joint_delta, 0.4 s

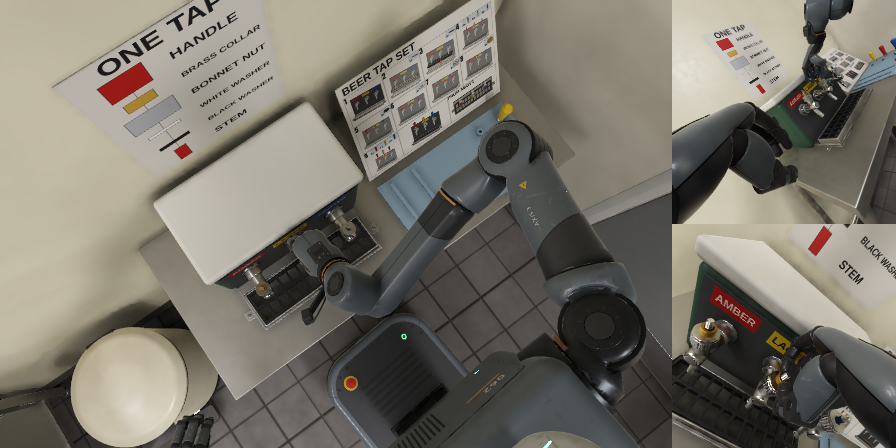R joints 66 41 -105 118 15 -78 119, 468 -9 988, 7 1 -100, 99 -8 7, 4, tips 17 32 107, 25 59 109, 6 45 64, -14 43 57. L joints -40 41 9 93 -49 58 69, 330 371 976, 37 -39 -84, -61 59 -54, 22, tips 17 -27 123, 25 -66 124, 6 -66 125, -14 -66 121. Torso joints 842. Base. Camera 316 44 2107, 15 -13 -98, -65 -76 0

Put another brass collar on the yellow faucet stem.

R497498499496496502501502t500498500i500501500m500500500r500500500 L500500500500500500500501t500501500i500500500m500500500r500500500 B500500500
